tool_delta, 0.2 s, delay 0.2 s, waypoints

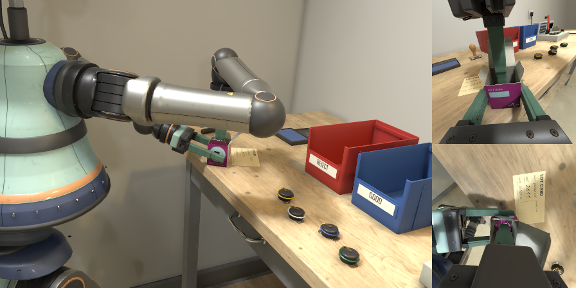R 36 433 1078, 0 100 1, 97 0 -23, 0. L 44 453 1076, 94 27 -20, -21 1 -98, 55. Camera 480, 2 37 93, 100 -6 0

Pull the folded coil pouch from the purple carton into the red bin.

R500500512500500500516 L500500500502501499497
